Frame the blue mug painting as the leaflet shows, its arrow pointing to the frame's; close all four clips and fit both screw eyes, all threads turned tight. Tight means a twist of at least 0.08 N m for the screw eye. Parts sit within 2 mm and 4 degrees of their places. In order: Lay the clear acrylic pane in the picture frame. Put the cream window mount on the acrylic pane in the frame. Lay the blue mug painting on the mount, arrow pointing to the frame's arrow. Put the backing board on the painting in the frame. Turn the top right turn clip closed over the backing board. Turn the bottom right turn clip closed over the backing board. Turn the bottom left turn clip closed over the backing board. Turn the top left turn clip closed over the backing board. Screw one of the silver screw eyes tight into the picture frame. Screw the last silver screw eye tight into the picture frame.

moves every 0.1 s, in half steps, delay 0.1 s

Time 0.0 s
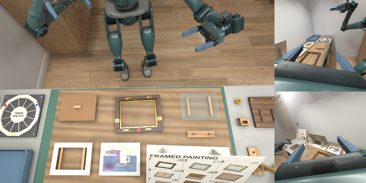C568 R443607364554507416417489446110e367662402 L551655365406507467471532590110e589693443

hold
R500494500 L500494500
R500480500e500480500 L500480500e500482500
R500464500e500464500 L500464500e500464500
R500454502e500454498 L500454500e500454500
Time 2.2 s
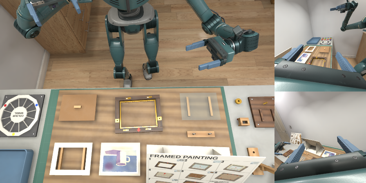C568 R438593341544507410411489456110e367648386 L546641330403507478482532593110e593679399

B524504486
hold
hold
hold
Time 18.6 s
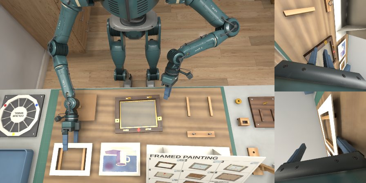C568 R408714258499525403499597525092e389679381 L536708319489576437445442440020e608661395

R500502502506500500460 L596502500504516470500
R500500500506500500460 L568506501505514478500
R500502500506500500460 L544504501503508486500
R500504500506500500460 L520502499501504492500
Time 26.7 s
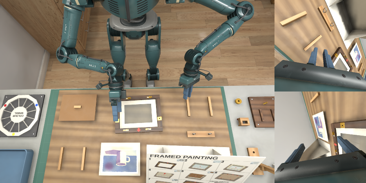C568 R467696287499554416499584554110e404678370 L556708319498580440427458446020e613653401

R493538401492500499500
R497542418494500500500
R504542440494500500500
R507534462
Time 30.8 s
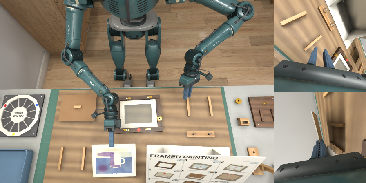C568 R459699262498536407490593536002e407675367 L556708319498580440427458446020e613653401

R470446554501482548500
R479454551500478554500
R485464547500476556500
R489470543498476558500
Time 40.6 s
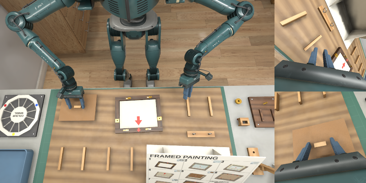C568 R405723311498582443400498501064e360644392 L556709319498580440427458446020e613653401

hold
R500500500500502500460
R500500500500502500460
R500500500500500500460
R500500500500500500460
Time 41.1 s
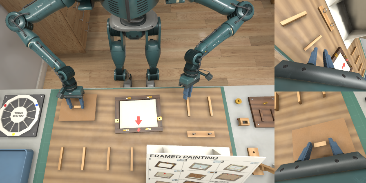C568 R405723311498582443400498502047e360644392 L556709319498580440427458446020e613653401

R500500500500500500460
R500500500500500500490
R500500500500500500490
R500500500500500500490
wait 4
R504486500
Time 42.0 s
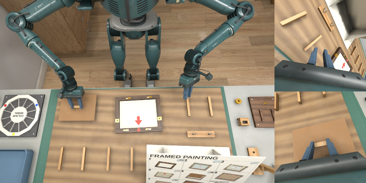C568 R405723312498582443400498501039e360644392 L556709319498580440427458446020e613653401

R514472499e500484494
R542464495500498500500
R571466491
R591474490
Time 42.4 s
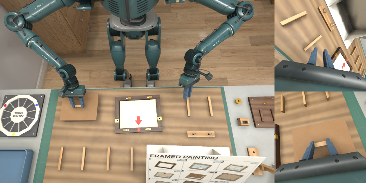C568 R414716310498582443400498501039e363643388 L556708319498580440427458446020e613653401

R601480489500498500500
R607484489
R607488489
R607492489
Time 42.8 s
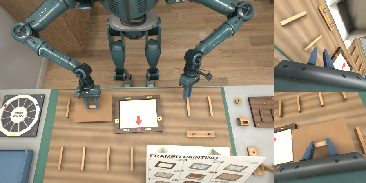C568 R437713308499582443400498500039e374646374 L556709319498580440427458446020e613653401

R607494487498498500500
R607496489
R605500489500498500500e588508448
R607502489
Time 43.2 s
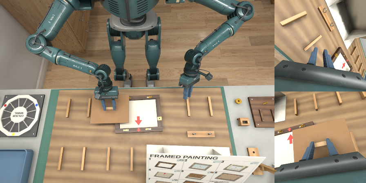C568 R460712305499582442400498499039e392649361 L556709319498580440427458446020e613653401

R607502489500498500500
R605508489
R597512490
R577516493498498498500
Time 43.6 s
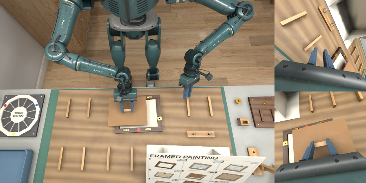C568 R483714302499582443400498498039e413652354 L556709319498580440427458446020e613653401

R555518494
R532520496500498500500
R514516499
R504514500
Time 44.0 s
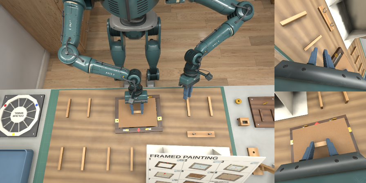C568 R491718301500582442400498497039e421655353 L556709319498580440427458446020e613653401

R500512500
R500508500
hold
hold
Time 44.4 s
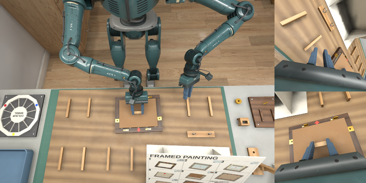C568 R491720301500582442400498497039e421656354 L556709319498580440427458446020e613653401

hold
R498502500
R498504500
R500508500
R500508500
R500508500
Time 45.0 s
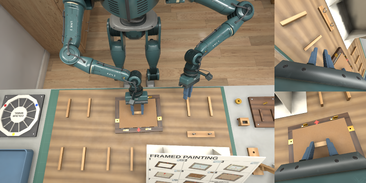C568 R491721301500582442400498497039e422657354 L556709319498580440427458446020e613653401

R500508500
R500508500
R500508500
hold
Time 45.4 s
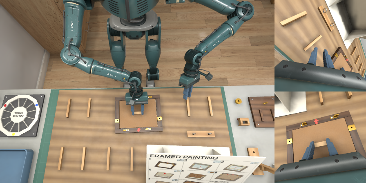C568 R491723301500582442400498497039e422657354 L556709319498580440427458446020e613653401

hold
R500506500500500500516
hold
hold
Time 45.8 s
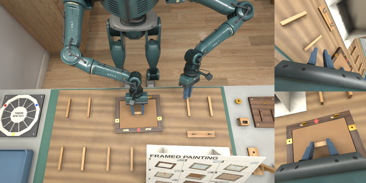C568 R491723301501581442400499497050e422658354 L556708319498580440427458446020e613653401

hold
R500502502
R500490502
R500474502
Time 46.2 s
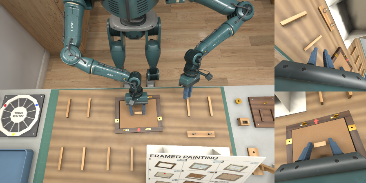C568 R491722301501582442400499497055e421657354 L556709319498580440427458446020e613653401

R500456500
R500450500
R500458500
R500470500
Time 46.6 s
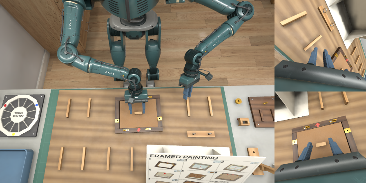C568 R491713301501582442400499497055e420653353 L556709319498580440427458446020e613653401

R500484500
hold
hold
hold
B504499500
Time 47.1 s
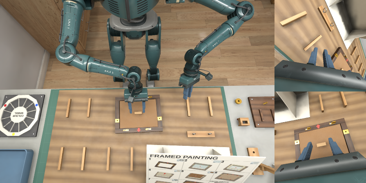C568 R491711301501582442400499497055e420652353 L556709319498580440427458446020e613653401

B515495500
B530490500
B543485500
B548484500
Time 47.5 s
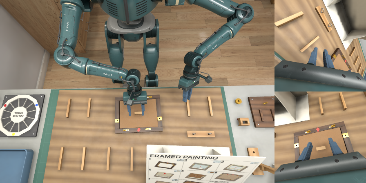C568 R488711293501581442400499497055e416652341 L553708311498580440427458446020e610653390

B544485500
R500500500 B533489500
B518494500
hold
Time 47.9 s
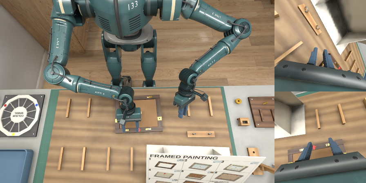C568 R482711275501582442400499497055e410652326 L547709293498580440427458446020e604653375

hold
hold
hold
hold
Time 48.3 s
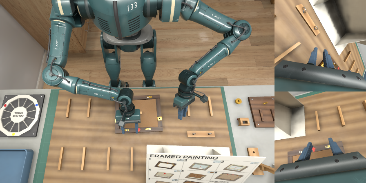C568 R482711275501582442400499497055e410652327 L547708293498580440427458446020e604653375

hold
R500500500498500500465
R500498498494498496500
R500494498489496489500
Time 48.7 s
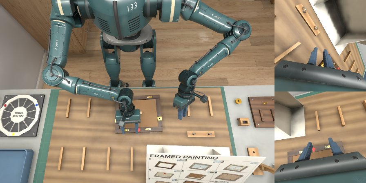C568 R482711275501581441400499497050e410652327 L547709293498580440427458446020e604653375

R502488496481492483500
R504484494474486474500
R504482494466480470500
R504480496462476467500
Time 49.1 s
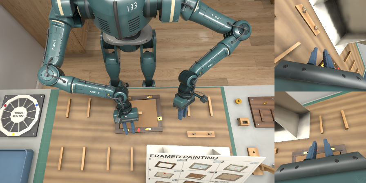C568 R483708274518569429402513488020e399655330 L547709293498580440427458446020e604653375

R506480498462470467500
R506480498464466470500
R504482500466460474500
R506484502467456478500
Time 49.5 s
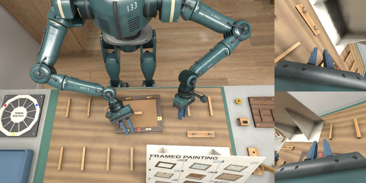C568 R484704274549540422413528460020e386663338 L547709293498580440427458446020e604653375

R504488504471454484500
R503490508475452490500
R503494510478452497500
R501500510480454503500
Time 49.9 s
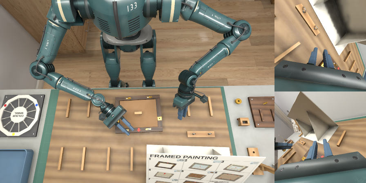C568 R485702275576520439435524427020e381673348 L547709293498580440427458446020e604653375

R501504510483452511500
R499506512487450517500
R497508512488450523500
R497512514490452529500
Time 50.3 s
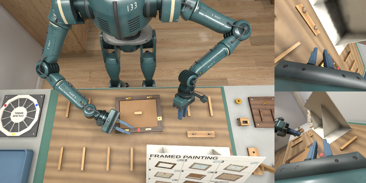C568 R484703277592523467464510407020e384674347 L547709293498580440427458446020e604653375

R495516514493456538500
R491518509495462544500
R489520507497468548500
R487522507499474552500
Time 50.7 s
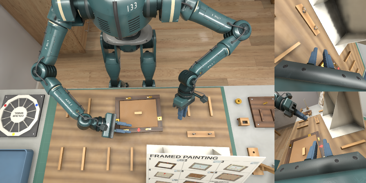C568 R483707279587549494494500400020e388661337 L547709293498580440427458446020e604653375

R486524505498478556500
R484524501498484558500
R482524501498490558500
R482524501496496558500
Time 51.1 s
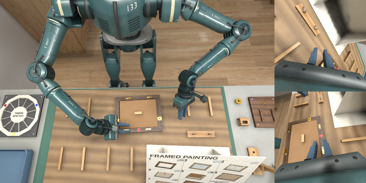C568 R480712280560580505509500400020e397647328 L547709293498580440427458446020e604653375

R480522499494500558500
R480520497494502556500
R484520499495506548500
R488518499495506540500
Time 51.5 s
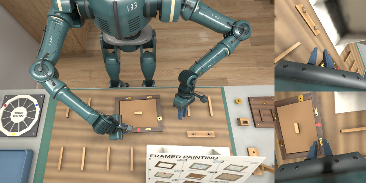C568 R476716279522598502508500400020e410638324 L547709293498580440427458446020e604653375

R492512499496504528500
R494508500497504520500
R496506500499504512500
R498504500499502508500
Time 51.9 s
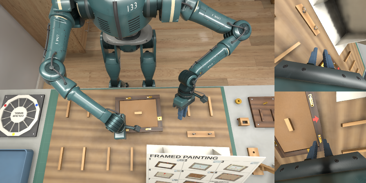C568 R474719279502600499504499400020e418637324 L547709293498580440427458446020e604653375

hold
R500500500
R500498500500500500500
hold
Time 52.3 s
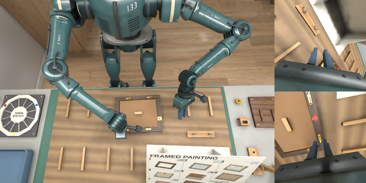C568 R474719279500600499504499400020e419637324 L547709293498580440427458446020e604653375

R500502500
R500510500
R500518500
R500520498
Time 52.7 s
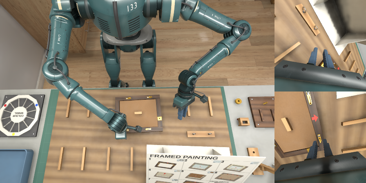C568 R474720279500600499504499400020e419638324 L547709293498580440427458446020e604653375

R500518498500500500480
R500510500
hold
hold
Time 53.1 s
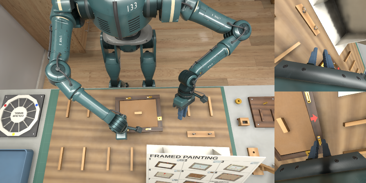C568 R474723279500600499504499400005e420640324 L547709293498580440427458446020e604653375

hold
hold
R500500500500504500500
R500504502500520500500
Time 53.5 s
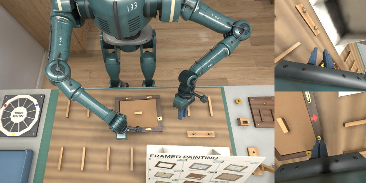C568 R474723279500600499503499400003e420640324 L547709293498580440427458446020e604653375

R500508506500540500500
R499510508500560500500
R501510508500572500500
R503510510500580500500
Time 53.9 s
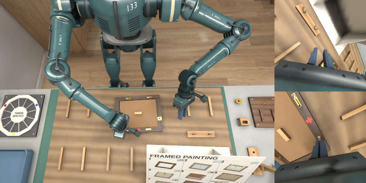C568 R474723281500600499464499407003e419639324 L547708293498580440427458446020e604653375

R505510510500586500500
R507510509500590500500
R509510509500588500500
R510510507500584500500
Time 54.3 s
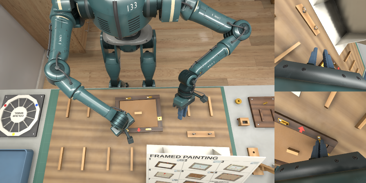C568 R475723283500600499416499446003e420638324 L547708293498580440427458446020e604653375

R510510505500578500500e512494501
R508512503500566500500
R506510500500554500500
R504506500500532500500
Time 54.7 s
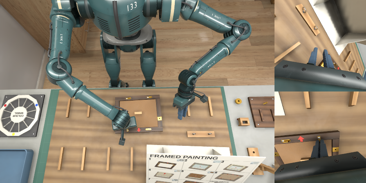C568 R477723283500600499400500492003e422637324 L547708293498580440427458446020e604653375

R500500500
hold
hold
R500500500500502500517
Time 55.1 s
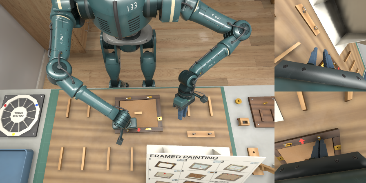C568 R477723283500600499400500496003e422636324 L547709293498580440427458446020e604653375

hold
hold
hold
R500496500
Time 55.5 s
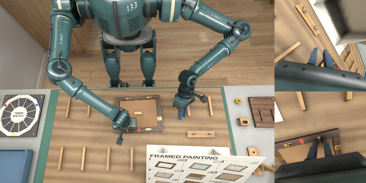C568 R477723283500600499400500497020e422636324 L547708293498580440427458446020e604653375

R500484504500496500500
R499472508500490500500
R501468522500476502500
R502470534500462502500
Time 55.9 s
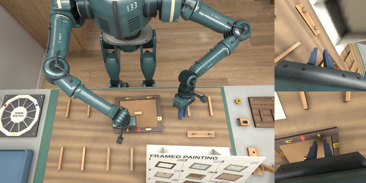C568 R477718286499600499401499488020e420633323 L547709293498580440427458446020e604653375

R503474544500450502500
R503476550500444500500
R504482554502440500500
R502488554502440502500
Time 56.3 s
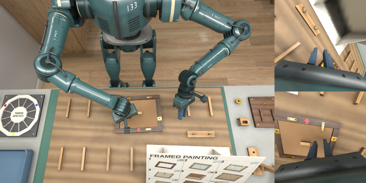C568 R478713296499600498414498449020e415627324 L547708293498580440427458446020e604653375

R502492554500440502500
R502496554500440500500
R503502552502442500500
R502508554502442500500e502496500
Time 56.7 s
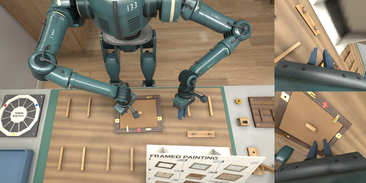C568 R479712308499600498445497417020e413625324 L547709293498580440427458446020e604653375

R504512554502442500500e502498500
R505514552502442500500e500500500
R503518544502450500500e502504500
R502518536502458498500
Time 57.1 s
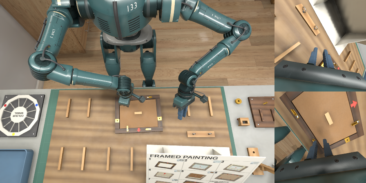C568 R480715319500600498484498401020e414625324 L547709293498580440427458446020e604654375

R500516526502470500500
R501514518502482500500
R501510512500488500500
R501508508500492500500
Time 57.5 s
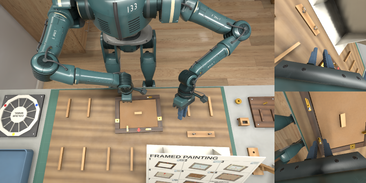C568 R481718323500600499502499400020e414627324 L547708293498580440427458446020e604654375

R500504504
hold
R500500500
hold
R500502500
R500510500500498498500
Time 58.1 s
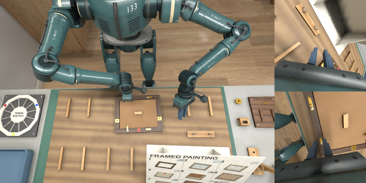C568 R481719324500600499503499400020e415627324 L547709293498580440427458446020e604654375

R500518498
R500520498
R500516500500500500480
R500510500
